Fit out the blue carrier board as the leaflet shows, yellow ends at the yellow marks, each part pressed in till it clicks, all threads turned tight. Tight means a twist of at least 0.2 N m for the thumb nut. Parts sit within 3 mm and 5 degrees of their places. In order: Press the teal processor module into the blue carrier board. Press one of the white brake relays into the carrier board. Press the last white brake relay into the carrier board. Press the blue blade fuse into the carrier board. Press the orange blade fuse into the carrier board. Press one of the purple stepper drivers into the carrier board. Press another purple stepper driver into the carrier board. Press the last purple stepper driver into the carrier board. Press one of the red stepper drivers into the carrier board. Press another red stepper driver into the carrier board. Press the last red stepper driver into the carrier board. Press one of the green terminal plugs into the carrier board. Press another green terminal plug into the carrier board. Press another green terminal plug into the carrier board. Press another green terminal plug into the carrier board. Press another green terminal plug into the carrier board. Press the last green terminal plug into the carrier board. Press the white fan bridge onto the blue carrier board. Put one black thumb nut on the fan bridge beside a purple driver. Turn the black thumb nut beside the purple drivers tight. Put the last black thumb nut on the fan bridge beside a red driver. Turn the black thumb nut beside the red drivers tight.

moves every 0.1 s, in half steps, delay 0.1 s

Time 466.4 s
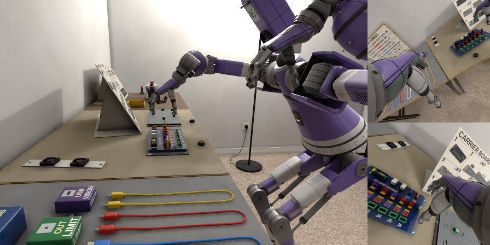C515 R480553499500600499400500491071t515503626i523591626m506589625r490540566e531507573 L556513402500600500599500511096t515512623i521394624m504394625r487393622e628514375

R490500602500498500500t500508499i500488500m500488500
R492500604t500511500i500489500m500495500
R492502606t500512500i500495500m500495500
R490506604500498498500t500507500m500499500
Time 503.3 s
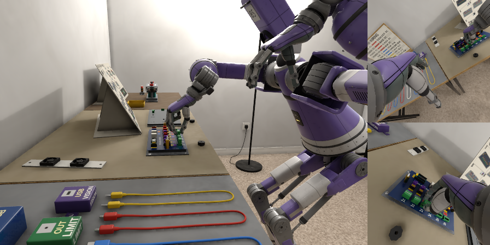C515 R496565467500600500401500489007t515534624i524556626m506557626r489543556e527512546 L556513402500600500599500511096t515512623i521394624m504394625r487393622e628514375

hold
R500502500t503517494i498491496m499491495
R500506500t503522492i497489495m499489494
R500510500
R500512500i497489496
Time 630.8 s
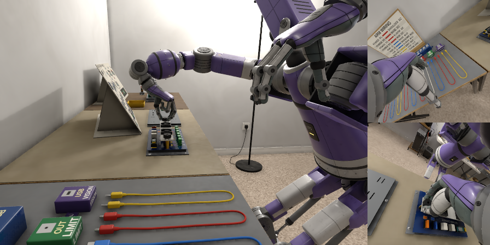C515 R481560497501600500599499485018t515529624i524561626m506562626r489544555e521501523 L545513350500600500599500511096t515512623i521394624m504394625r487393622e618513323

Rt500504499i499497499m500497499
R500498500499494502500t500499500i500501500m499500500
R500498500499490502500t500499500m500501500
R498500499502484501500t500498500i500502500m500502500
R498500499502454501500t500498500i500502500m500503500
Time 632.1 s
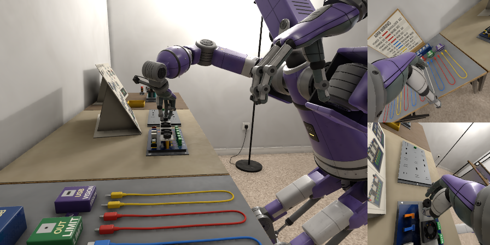C515 R481560497500600500531500595033t515523624i524571626m506571626r490541564e523493522 L545513350500600500599500511096t515512623i521394624m504394625r487393622e617514323

R500500500500396500500
R501500498500396500500
R503500499500398500500e541510576
R502500501500398500500e546538590
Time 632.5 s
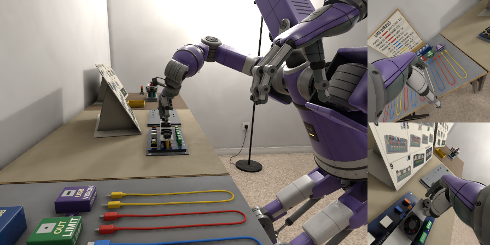C515 R481559496500600500455500590033t515523624i524571625m506571626r490540566e529489533 L545513350500600500599500511096t515512623i521394624m504394625r487393622e617514323

R500500500498400499500e552556592
R499500502500396500500
R499500502499398502500t500501501i500497500m500497500
R499500502498398499500t500504501i500495500m500495500
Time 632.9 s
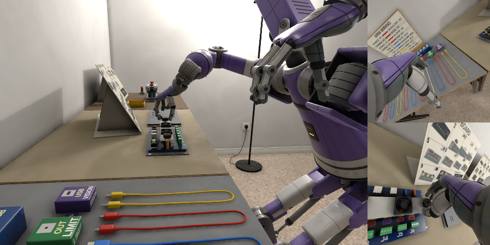C515 R481559497500600501406500534033t515523624i524571625m506571626r490540566e540498551 L545513350500600500599500511096t515512623i521394624m504394625r487393622e617514323

R499500502498400499500t500504500i500495500m500495500
R498500504497432501500t500506500i500495500m500494500
R499500502497472501500t500506500i500495500m500495500
Ri500494500m500494500
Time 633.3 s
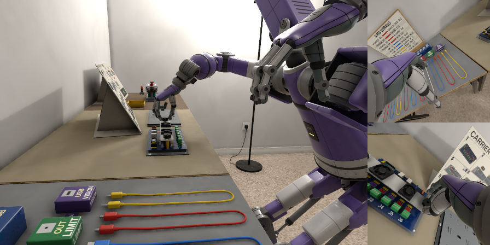C515 R481559497499600501403499476022t515528625i524565626m506565626r490540566e551503561 L545513350500600500599500511096t515512623i521394624m504394625r487393622e617514323

R498502499498508499500t500501500i500498500m500499500
R500502500499544497500t501509497i499496498m500496498r500500499e480486485
R500502500501582498500t502518494i499492497m500493496r500500497
R500502500500604500500t503524491i498488496m500489495
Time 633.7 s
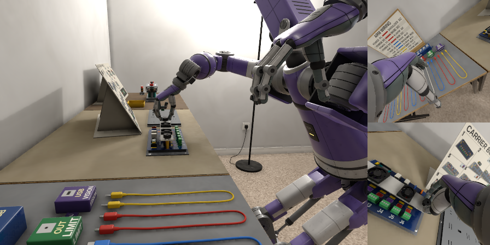C515 R481559497501600500400501495019t515529625i524564626m506563626r490540565e550503561 L545513350500600500599500511096t515512623i521394624m504394625r487393622e617514323

R498500499502608501500t503522492r500500497e428472430
R497500501502606501500t504522492i498488496r500500497
R498500499502608501500e432482416
R498500499500608500500t504523492m499490496r500500497
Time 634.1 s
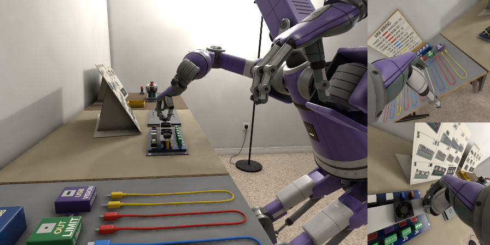C515 R481560497500600499426500567017t514530624i524563625m507562625r490540561e537498548 L545513350500600500599500511096t515512623i521394624m504394625r487393622e617514323

R500500500501608498500e451482418
R500500500503610499500t505523492r500501497e459474417
R500500500503608499500e467482425
R499500502500606500500e474488434
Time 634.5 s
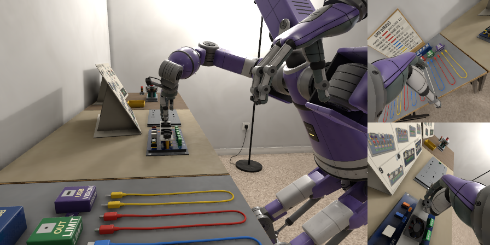C515 R481560496500600500496500600017t514530624i524562625m506562625r490541558e526494531 L545513350500600500599500511096t515512623i521394624m504394625r487393622e617514323

R499500502500604500500r500501498
R499500502500604500500e481516463
R499500502500604500500
R499500502500604500500
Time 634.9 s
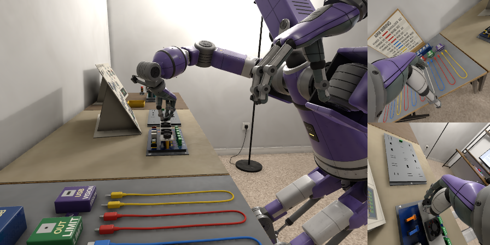C515 R481560496500600500567500574017t514530624i524562625m506562625r490542556e522495520 L545513350500600500599500511096t515512623i521394624m504394625r487393622e617514323

R499500502500606500500
R499500502500608500500
R499500502500602500500
R499500502498566499500
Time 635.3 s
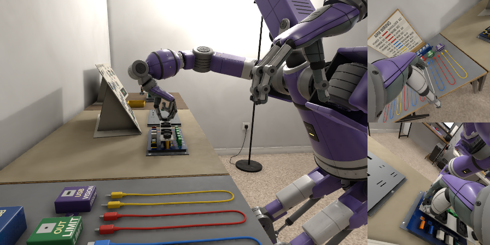C515 R481560496500600501600500505017t514530624i524563625m506562625r490542556e520500520 L545513350500600500599500511096t515512623i521394624m504394625r487393622e617514323

R499500502498524499500
hold
hold
R501500503500496500500t504519494i498490497m500492497r500501500
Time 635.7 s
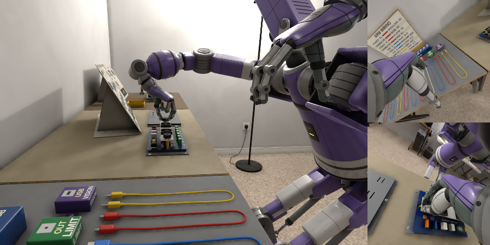C515 R481560496501600500599499486017t515530624i524563625m506562625r490542556e521502523 L545513350500600500599500511096t515512623i521394624m504394625r487393622e617514323

R502500501500494500500t502507498i499496499m500497499
R500500500500492500500t500499500i500501500m500501500r500499500
R499500502500486500500i500501500r500499500
R499500502499452502500t500499500i500502500m500502500e493488480
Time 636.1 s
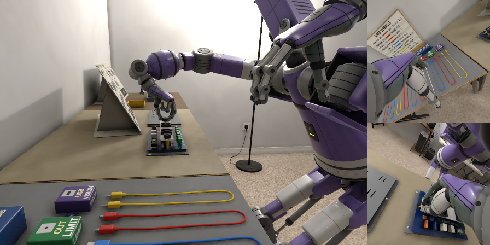C515 R481560497500600500600500493020t515528624i525564625m506563625r490542556e521502522 L545513350500600500599500511096t515512623i521394624m504394625r487393622e617514323

R500500500500416500500t500498500i500502500m500502500
R500500500500398500500t500495500i500505500m500506500r500500501
R500500500500396500500t500494500i500505500m500508500r500499505
R500500500500398500500t500496500m500506500r500499507e509470504
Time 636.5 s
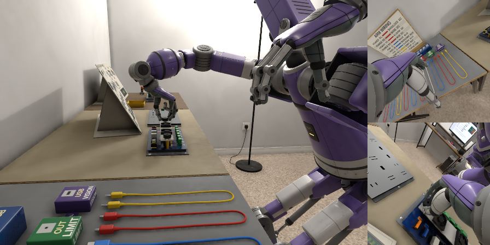C515 R481560497500600500588500548027t515526624i524568625m506567625r490542556e520499519 L545513350500600500599500511096t515512623i521394624m504394625r487393622e617514323

R500500500502396501500i499502500m501502500r500500507
R500498500502396501500r500499505
R500498500500398500500r500499503
R502500501500396500500r500499502
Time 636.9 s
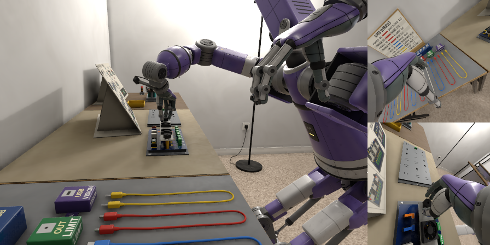C515 R481560497500600500530500596033t515523624i524570625m507571625r490540564e523493522 L545513350500600500599500511096t515512623i521394624m504394625r487393622e617514323

R503500499500396500500e532480553
R501500498498396499500
R501500498498398499500e542514579
R500500500500396500500e546540590
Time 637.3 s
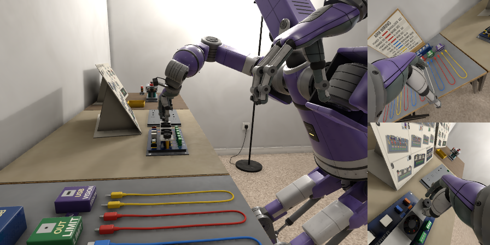C515 R481560496500600500445500584033t515523624i523571625m507571625r490540566e531491538 L545513350500600500599500511096t515512623i521394624m504394625r487393622e617514323

R499500502500400500500e553548588
R501502503500398500500
R501500503500398500500t500503500i500497500m500497500
R499500502498396499500t500505500i500495500m500495500
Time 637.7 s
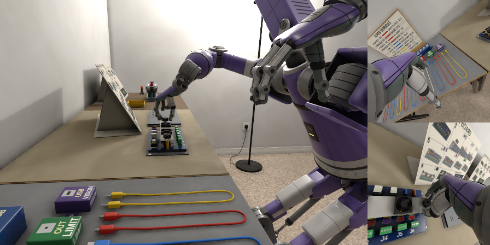C515 R481560496500600501405500532033t515523624i523571625m507571625r490540566e540497551 L545513350500600500599500511096t515512623i521394624m504394625r487393622e617514323

R499500502497402501500i500495500m500495500
R499500502497436501500t500504500i500495500m500494500
R497500501498474499500t500504500i500495500m500494500
R497502501498496499500t500504500i500494500m500499500
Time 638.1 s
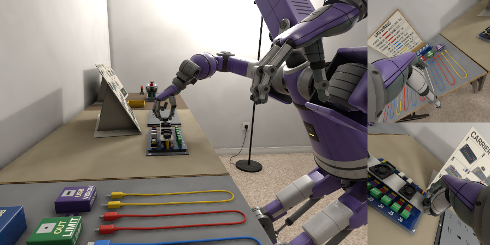C515 R481559497499600501403499476022t515528624i524565626m507565626r490540566e552503562 L545513350500600500599500511096t515512623i521394624m504394625r487393622e617514323

R500502500498512499500t500499500i500494500
R502502501498548499500t501505499i500498499m499497499
R500502500499586497500t501512497i499494498m499491497r500501498
R500502500501604498500t502520494i498490496m499488496r500500497e435474444
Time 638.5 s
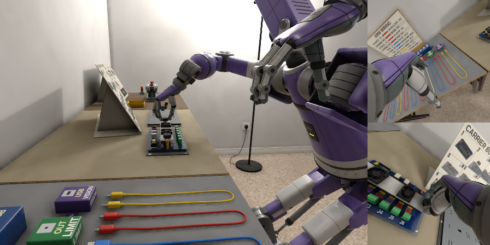C515 R481560497500600500400500498020t515528624i524563626m506564626r490540566e550503561 L545513350500600500599500511096t515512623i521394624m504394625r487393622e617514323

R500500500502606501500t502522492i498488496m500488495
R499500502502606501500r500500497e432474425
R499500502502606501500t503522492i498488496m500488495r500500497
R500500500503606499500
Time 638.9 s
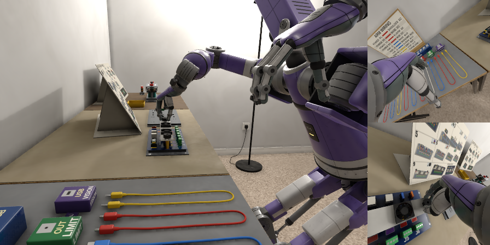C515 R481560497500600499427500568017t515530624i525561625m506562625r490540562e536498547 L545513350500600500599500511096t515512623i521394624m504394625r487393622e617514323

R500500500501608498500i497489496r500500497e452484420
R500500500501606498500e463468419
R500500500502604501500e471476426
R500500500502604501500r500501498e477488438
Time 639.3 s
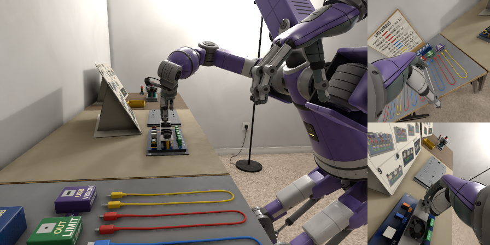C515 R481560497500600500507500600017t515530624i524561625m506562625r490540559e524493527 L545513350500600500599500511096t515512623i521394624m504394625r487393622e617514323

R500500500500604500500
R500500500500606500500
R500500500500608500500r500501499
R500500500500604500500
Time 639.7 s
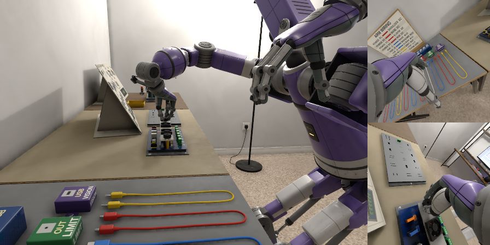C515 R481560497500600500568500573017t515530624i524561625m506562625r490541557e521495520 L545513350500600500599500511096t515512623i521394624m504394625r487393622e617514323

R500500500499606502500e497518503
R500500500499604502500r500501499
R500500500500596500500
R499500502500562500500
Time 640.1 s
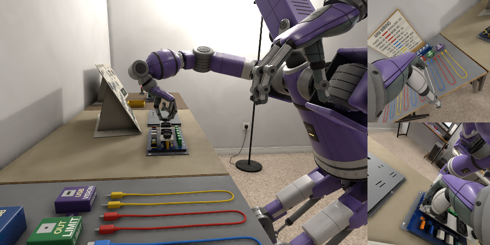C515 R481560497500600500600500505017t515530624i524561625m506562625r490543556e520500520 L545513350500600500599500511096t515512623i521394624m504394625r487393622e617514323

R499500502500524500500
hold
R500500500500500500500
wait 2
R500500500500496500500t502517495i498492497m499491496
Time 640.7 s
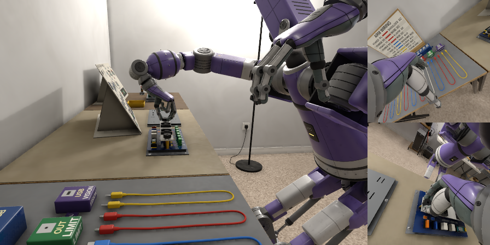C515 R481560497500600500599500485016t514530624i524561625m506562625r490543556e521501524 L545513350500600500599500511096t515512623i521394624m504394625r487393622e617514323

R500500500500492500500t501506499i499497499m500497499
R500500500500492500500t500499500i500501500m500501500
R500500500500486500500t500499500i500501500m501501500
R500500500500452500500t500498500i500502500m500502500
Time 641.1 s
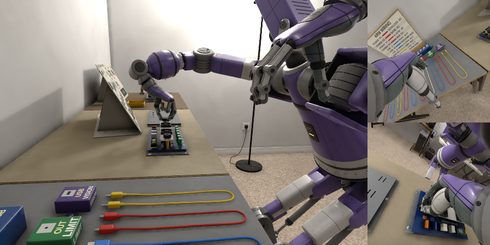C515 R481560497500600500599500490019t515529624i524562625m506563626r490543556e521501523 L545513350500600500599500511096t515512623i521394624m504394625r487393622e617514323

R500500500500416500500t500498500i500502500m500502500
R498500499500400500500t500495500i500507500m500506500r500499502e497478477
R498500499500396500500t500493500i500507500m500507500r500499505
R500500500502398501500t500496500r500499505
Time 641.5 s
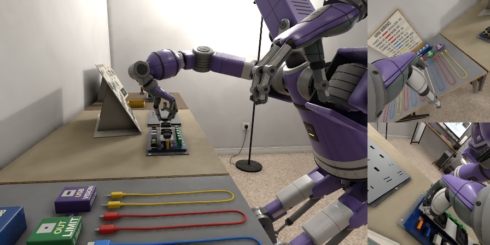C515 R481560497500600500592500540025t515526624i524565625m506566626r490543556e520499519 L545513350500600500599500511096t515512623i521394624m504394625r487393622e617514323

R502500501502396501500t500499500m500502500r500499505
R502500501500398500500r500499505
R500500500500396500500r500499505e521472533
R500498500500396500500
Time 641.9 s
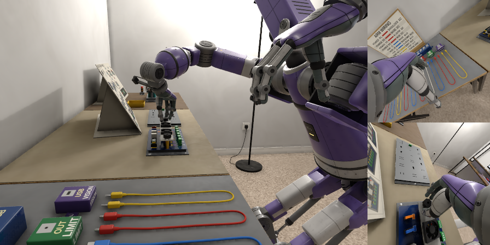C515 R481560497500600500539500592034t515522624i524571625m506571626r490541562e522494522 L545513350500600500599500511096t515512623i521394624m504394625r487393622e617514323

R500498500500398500500
R500500500498398499500
R501502498498396499500e542514579
R503500499500398500500e546536585
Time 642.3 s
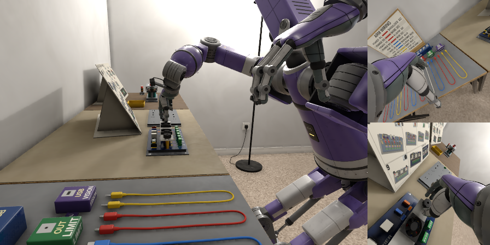C515 R481560497500600500463500593033t515522624i524571625m506571626r490541566e529490534 L545513350500600500599500511096t515512623i521394624m504394625r487393622e617514323

R502500501500398500500
R499500502500396500500e563548586
R499500502500396500500t500503500i500497500m500496499
R499502502498396499500t500505500i500495500m500494499
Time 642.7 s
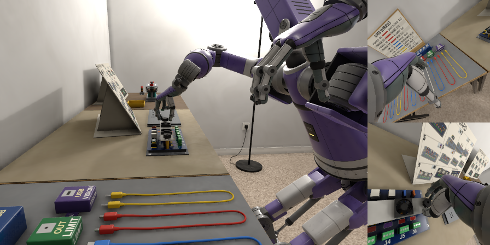C515 R481560496500600501409500541033t515522624i524571625m506571626r490541566e540498551 L545513350500600500599500511096t515512623i521394624m504394625r487393622e617514323

R499500502497404501500i499495500
R498500504497438501500t500504500i499495500m500495500
R499500502497472501500t500504500i500495500m500496500
R497502501498496499500t500504500i500495500m500496500
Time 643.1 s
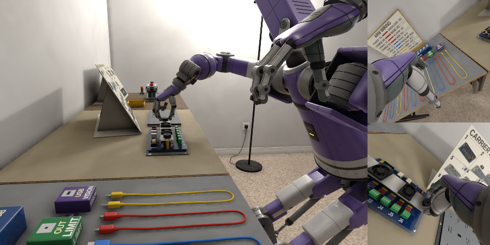C515 R481560497499600501403499478023t515527624i524565625m506565625r490541566e551504562 L545513350500600500599500511096t515512623i521394624m504394625r487393622e617514323

R500502500498512499500t500499500i500494500m500501500
R500502500499548497500t500505498i499498499m500498499e476488481
R500502500499586497500t501514496i499494498m500494498r500500498
R500502500500602500500t502522493i498490496m499489496r500500497e437474444
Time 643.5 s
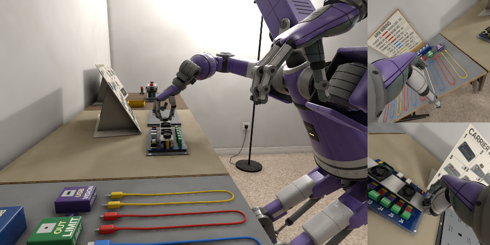C515 R481560496500600500401500489021t515527624i524562626m506564625r490541566e550503560 L545513350500600500599500511096t515512623i521394624m504394625r487393622e617514323

R499500502502606501500t502522493i498489496m499489496
R499500502503608499500i498489496m499488495r500500497e427478421
R499500502503606499500r500500497
R499500502502608501500e443490421
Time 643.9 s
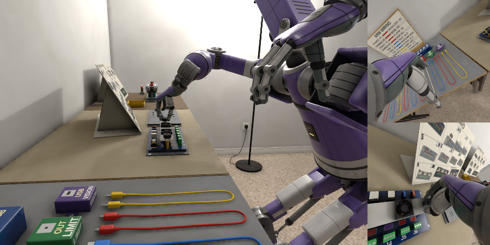C515 R481560496500600500421500561017t515530624i524561625m506563625r490541563e536498547 L545513350500600500599500511096t515512623i521394624m504394625r487393622e617514323

R502500501500604500500t502522493r500500497e453482421
R502500501500604500500e465470424
R502500501501606498500e470472424
R502500501503606499500r500501498e474490434
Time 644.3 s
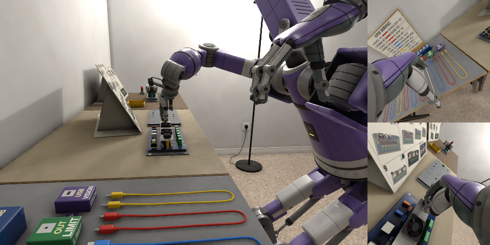C515 R481560497500600499487501599017t515530624i524561625m506562625r490541559e526495531 L545513350500600500599500511096t515512623i521394624m504394625r487393622e617514323

R500500500502604501500
R500500500500604500500
R500500500500606500500t501522493r500501499e488522477
R500500500500606500500
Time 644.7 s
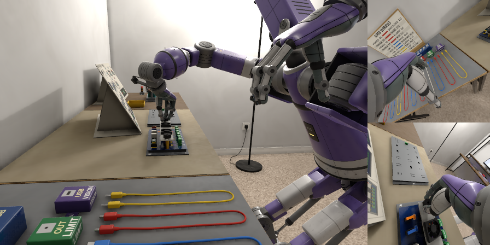C515 R481560497500600500561500579017t515530624i524561625m506562625r490542557e521496520 L545513350500600500599500511096t515512623i521394624m504394625r487393622e617514323

R500500500500604500500
R500500500499606502500
R501500498500598500500
R501500498500564500500
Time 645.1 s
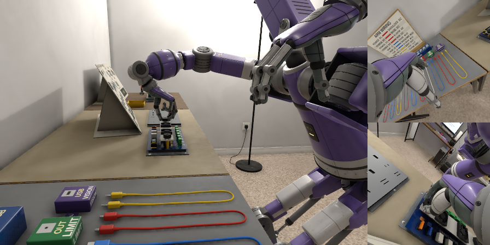C515 R481560497500600500599500514017t514530624i524561625m506563625r490542557e520501520 L545513350500600500599500511096t515512623i521394624m504394625r487393622e617514323

hold
Rt501518494i499492497m500490496r500501499
Rt502520493i498491497m500489495
Rt501516495i499493498m500491497
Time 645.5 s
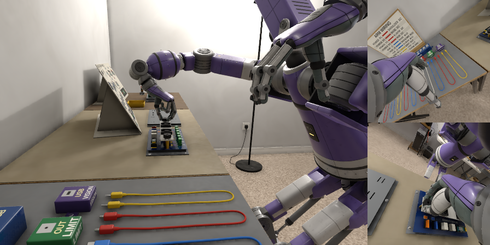C515 R481560497500600500599500485017t515530624i524561625m506563625r490543556e521502524 L545513350500600500599500511096t515512623i521394624m504394625r487393622e617514323

R500500500500496500500t500506499i499497500m500497499r500499500
R500500500500492500500t500499500i500501500m499500500r500499501
R500500500500490500500t500499500m500501500
R500502500500484500500t500498500i500502500m500502500
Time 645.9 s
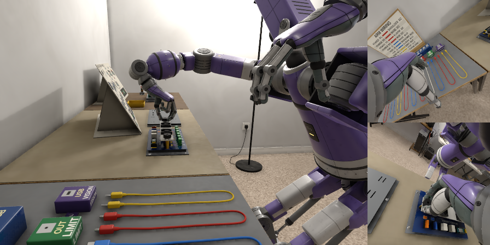C515 R481560497500600500599500489020t515528624i524562626m506564626r490542556e521502523 L545513350500600500599500511096t515512623i521394624m504394625r487393622e617514323

R500502500500452500500t500498500i500502500m500503500
R501500498500418500500t500495500i500507500m500506500r500500501e496484474
R499498497500400500500t500494500r500499505
R500498500502396501500t500496500r500499505
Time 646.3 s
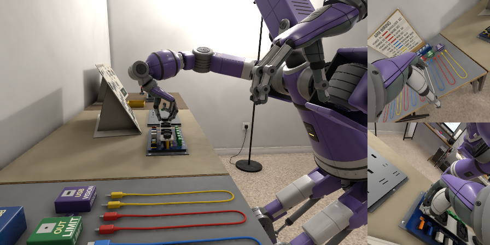C515 R481560497500600500595500531028t515525624i524567625m506568626r490542557e520501520 L545513350500600500599500511096t515512623i521394624m504394625r487393622e617514323

R500500500502398501500t500499500i500502500r500499506
R500500500500396500500r500499505e513472516
R500500500500396500500
R500500500500396500500
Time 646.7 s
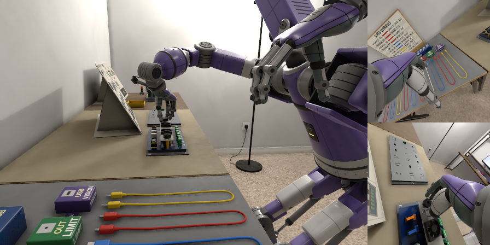C515 R481560497500600500547500588033t515522624i524570625m506571626r490541564e521495521 L545513350500600500599500511096t515512623i521394624m504394625r487393622e617514323

R500500500500396500500r500500501e526474542
R500500500500396500500
R502500501500396500500
R502500501500396500500e541514576
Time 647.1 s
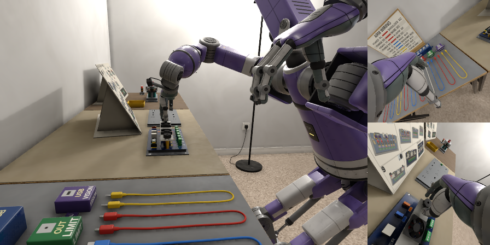C515 R481560497500600500471500596033t515523624i524570625m506571626r490540566e527490530 L545513350500600500599500511096t515512623i521394624m504394625r487393622e617514323

R500500500500398500500e547538588
R500500500500398500500
R500500500498398499500e564540584
R500500500498398499500t500503500i500497500m500497500
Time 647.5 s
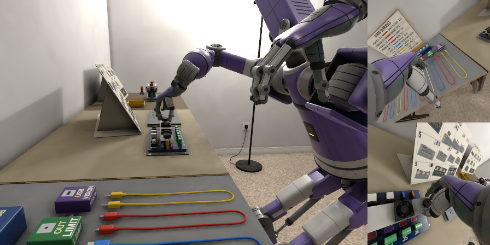C515 R481560496500600501413500550033t515523624i524570625m506571626r490540566e537495547 L545513350500600500599500511096t515512623i521394624m504394625r487393622e617514323

R500502504498396499500t500505500i500495500m500494500
R499500502497404501500t500505500i500495500
R498500504497438501500t500505500i500495500m500494500
R499500502497474501500t500505500i500495500m500494500
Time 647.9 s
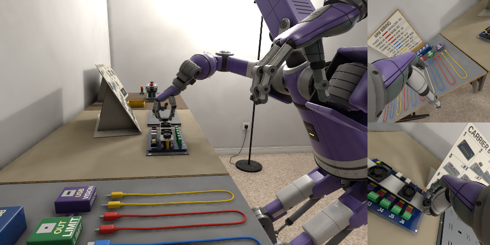C515 R481560496500600501402500480023t515527624i524566625m506565626r490540566e550503561 L545513350500600500599500511096t515512623i521394624m504394625r487393622e617514323

R497500501498496499500t500505500i500494500m500494500
R499500502498512499500t500504499i499497499m500498499
R500502500501548498500t501513496i499494498m500495497r500500498
R500502500501586498500t502521492i498491496m500491495r500500497
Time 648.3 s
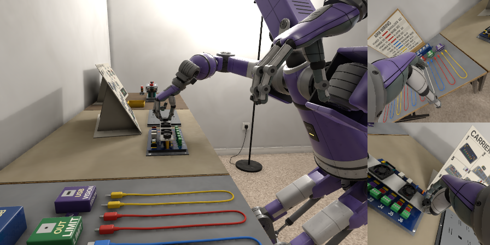C515 R481560497500600500402500482019t515528625i524563626m506563626r490540566e552504562 L545513350500600500599500511096t515512623i521394624m504394625r487393622e617514323

R498502499500604500500t503523492i498489496m500489495
R498500499500606500500t503523492i498488496m500489495r500500497e431474433
R498500499502604501500r500500497
R498500499502608501500t504523492
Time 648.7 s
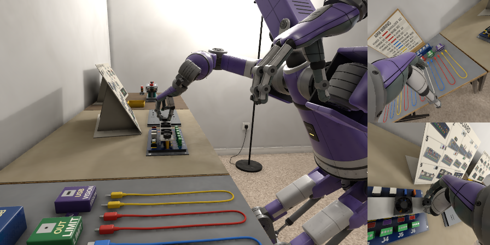C515 R481560497500600499415501553017t514530624i524562625m506562625r490541562e540500552 L545513350500600500599500511096t515512623i521394624m504394625r487393622e617514323

R500500500500608500500r500500497e442488418
R500500500501608498500e453470417
R498500499503608499500e460468415
R498500499503606499500r500501498e469480426
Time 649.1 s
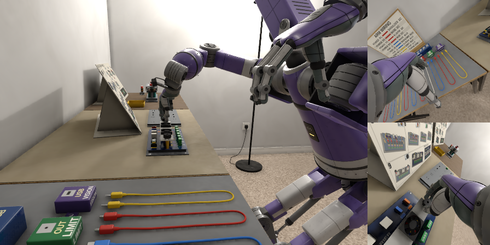C515 R481560497500600499477500597017t514530624i524562625m507561625r490541559e528496535 L545513350500600500599500511096t515512623i521394624m504394625r487393622e617514323

R497500501501608498500e473496436
R497500501500606500500
R499500502500608500500t506523492r500501499e482510460
R499500502500608500500
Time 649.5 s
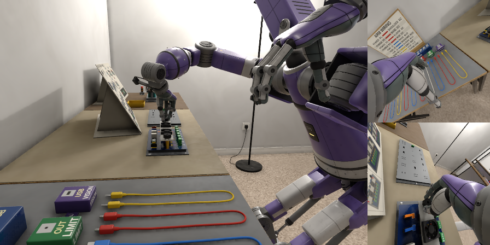C515 R481560496500600500553500585017t514530624i524562625m507562625r490542557e522495522 L545513350500600500599500511096t515512623i521394624m504394625r487393622e617514323

R499500502500606500500e491516485
R499500502498606499500r500501499
R499500502498608499500
R499500502500598500500
